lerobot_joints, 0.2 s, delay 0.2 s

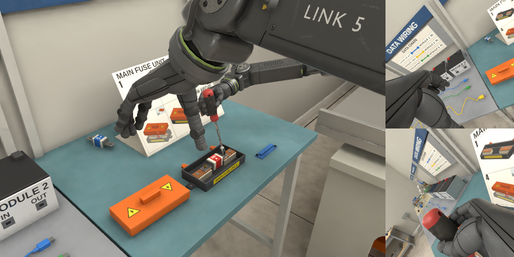R joints 44 39 -57 70 141 -52 4, 553 -100 216, -39 92 -9, 90 36 -25, 23, tips 12 21 104, 18 56 105, 4 56 105, -11 56 102, -23 54 92. L joints 38 111 -23 128 95 -60 33, 399 377 425, 0 0 -100, -100 0 0, 81, tips 13 10 103, 18 -89 104, 3 -90 105, -11 -90 102, -24 -88 86. Torso joints 883. Base. Camera 201 678 648, 40 -76 -51, -89 -46 -1
{"right_j1.pos": 44.5, "right_j2.pos": 39.5, "right_j3.pos": -56.7, "right_j4.pos": 69.6, "right_j5.pos": 140.8, "right_j6.pos": -52.0, "right_j7.pos": 4.3, "right_grip.pos": 29, "right_thumb_x.pos": 12.0, "right_thumb_y.pos": 20.7, "right_thumb_z.pos": 104.1, "right_index_x.pos": 17.8, "right_index_y.pos": 56.2, "right_index_z.pos": 105.0, "right_middle_x.pos": 3.6, "right_middle_y.pos": 56.5, "right_middle_z.pos": 105.0, "right_ring_x.pos": -11.1, "right_ring_y.pos": 55.5, "right_ring_z.pos": 101.8, "right_little_x.pos": -23.0, "right_little_y.pos": 54.1, "right_little_z.pos": 92.0, "left_j1.pos": 37.7, "left_j2.pos": 111.1, "left_j3.pos": -22.8, "left_j4.pos": 128.2, "left_j5.pos": 94.5, "left_j6.pos": -60.1, "left_j7.pos": 32.6, "left_grip.pos": 100, "left_thumb_x.pos": 12.6, "left_thumb_y.pos": 10.4, "left_thumb_z.pos": 103.3, "left_index_x.pos": 17.7, "left_index_y.pos": -89.0, "left_index_z.pos": 104.3, "left_middle_x.pos": 3.4, "left_middle_y.pos": -89.5, "left_middle_z.pos": 105.2, "left_ring_x.pos": -10.6, "left_ring_y.pos": -90.1, "left_ring_z.pos": 102.1, "left_little_x.pos": -23.7, "left_little_y.pos": -87.9, "left_little_z.pos": 85.7, "t1.pos": 883.2, "forward.pos": 0.0, "left.pos": 0.0, "turn_left.pos": 0.0}

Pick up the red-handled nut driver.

{"right_j1.pos": 36.9, "right_j2.pos": 43.5, "right_j3.pos": -51.2, "right_j4.pos": 79.2, "right_j5.pos": 140.7, "right_j6.pos": -44.1, "right_j7.pos": 0.4, "right_grip.pos": 10, "right_thumb_x.pos": 13.3, "right_thumb_y.pos": 49.4, "right_thumb_z.pos": 93.8, "right_index_x.pos": 16.9, "right_index_y.pos": 39.9, "right_index_z.pos": 99.6, "right_middle_x.pos": 3.3, "right_middle_y.pos": 48.3, "right_middle_z.pos": 101.7, "right_ring_x.pos": -10.6, "right_ring_y.pos": 49.2, "right_ring_z.pos": 99.3, "right_little_x.pos": -23.1, "right_little_y.pos": 52.7, "right_little_z.pos": 91.9, "left_j1.pos": 37.5, "left_j2.pos": 111.0, "left_j3.pos": -22.4, "left_j4.pos": 128.1, "left_j5.pos": 94.5, "left_j6.pos": -60.4, "left_j7.pos": 32.6, "left_grip.pos": 100, "left_thumb_x.pos": 12.6, "left_thumb_y.pos": 10.4, "left_thumb_z.pos": 103.3, "left_index_x.pos": 17.7, "left_index_y.pos": -89.0, "left_index_z.pos": 104.3, "left_middle_x.pos": 3.4, "left_middle_y.pos": -89.5, "left_middle_z.pos": 105.2, "left_ring_x.pos": -10.6, "left_ring_y.pos": -90.1, "left_ring_z.pos": 102.1, "left_little_x.pos": -23.7, "left_little_y.pos": -87.9, "left_little_z.pos": 85.7, "t1.pos": 882.4, "forward.pos": 0.0, "left.pos": 0.0, "turn_left.pos": 0.0}
